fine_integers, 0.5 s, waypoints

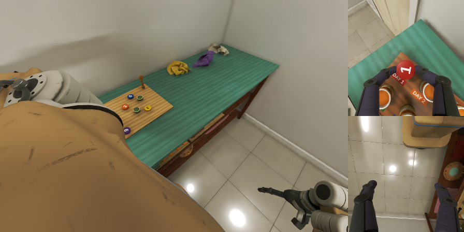R 407 -199 -23, 0 0 -100, 0 100 0, 126, tips 0 -74 146, 0 74 147. L -385 753 78, -38 29 -88, 61 79 0, 35, tips 0 25 146, 0 -26 146. Base. Head 48 51. Camera 66 59 597, 42 47 -78, 74 -67 0
40672,-19938,-2310,0,-31401,13,12610,0,-7438,14612,0,7364,14673,-38460,75252,7772,-8579,-25173,-2171,3526,0,2548,14553,0,-2638,14635,0,0,0,8374,8899

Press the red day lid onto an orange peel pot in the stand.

40661,-19939,-2317,13,-31401,4,12610,0,-7436,14613,0,7361,14675,-38333,75200,8828,-8160,-25323,-2119,6289,0,4034,14581,0,-4009,14653,-1,10,-1,8359,8897
